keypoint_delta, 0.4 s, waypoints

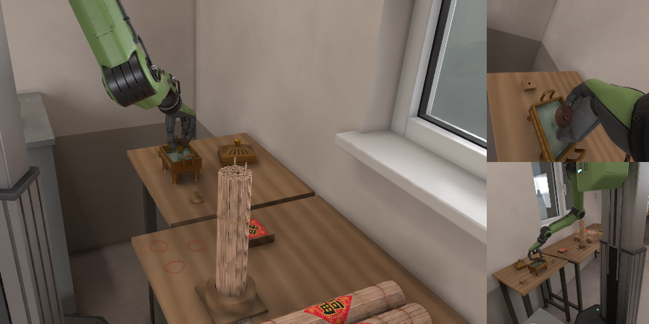R -160 581 1280, 1 100 -1, 47 0 88, 49, tips 15 14 125, 24 78 125, 6 78 125, -10 41 58. Base. Camera 691, 2 45 89, 100 -4 0

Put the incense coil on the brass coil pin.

R502506501507499511494499484t500508499i500497500m500496499r500500500 B500500500
